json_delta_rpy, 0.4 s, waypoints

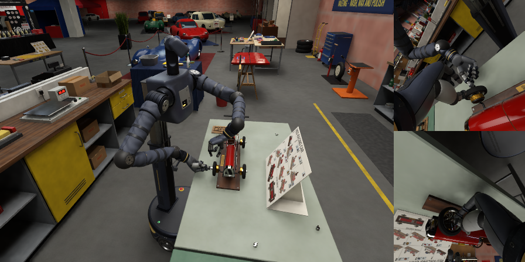R 332 -175 70, 97 24 -1, -7 25 -97, 0, tips 15 39 124, 17 49 125, 6 43 68, -10 41 60, -22 40 54. L 361 -149 157, 0 -25 -97, 96 26 -7, 9, tips 15 -30 124, 15 -65 126, 6 -43 74, -10 -40 66, -21 -39 59. Base. Camera 700 -1112 892, -37 79 -49, 91 41 -3

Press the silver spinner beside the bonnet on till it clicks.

{"right": {"position": {"x": -40.9, "y": -10.8, "z": 2.6}, "rotation": {"roll": 0.0, "pitch": -0.4, "yaw": 0.0}, "thumb": {"thumb_x": 1.0, "thumb_y": 10.3, "thumb_z": -3.1}, "index": {"index_x": 0.9, "index_y": -7.2, "index_z": -2.1}, "middle": {"middle_x": 0.0, "middle_y": 1.0, "middle_z": -1.0}, "ring": {"ring_x": -0.1, "ring_y": 0.1, "ring_z": -0.1}, "little": {"little_x": 0.4, "little_y": 0.0, "little_z": 0.3}}, "left": {"position": {"x": 3.3, "y": 1.2, "z": -1.1}, "rotation": {"roll": -0.1, "pitch": 0.2, "yaw": 0.0}, "thumb": {"thumb_x": 0.2, "thumb_y": -0.6, "thumb_z": 0.0}, "index": {"index_x": -0.1, "index_y": 0.2, "index_z": -0.1}, "middle": {"middle_x": 0.0, "middle_y": 0.1, "middle_z": -0.5}, "ring": {"ring_x": 0.0, "ring_y": 0.0, "ring_z": -0.7}, "little": {"little_x": 0.0, "little_y": 0.0, "little_z": -0.3}}, "base": {"forward": 0.5, "left": 0.0, "turn_left": 0.1}}
